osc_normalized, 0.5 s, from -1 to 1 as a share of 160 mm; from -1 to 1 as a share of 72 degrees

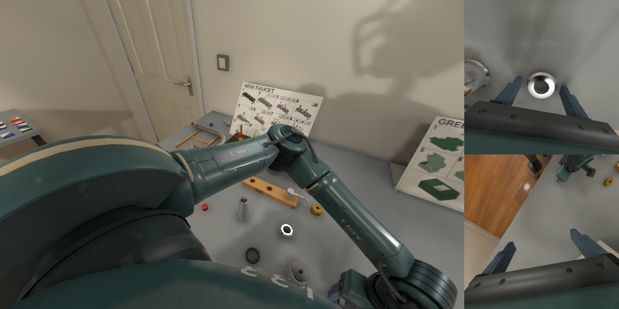R 418 -308 394, 0 1 -100, 42 91 1, 110. L 332 -89 15, 0 0 -100, 26 -97 0, 76. Base. Head 47 40. Camera 87 62 534, 52 56 -64, 73 -68 0

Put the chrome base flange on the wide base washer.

[0.000, 0.000, 0.000, 0.000, 0.000, 0.000, -1.00, 0.000, 0.001, -0.003, 0.000, 0.000, 0.000, -0.10, 0.000, 0.000, 0.000, 0.000, 0.000]
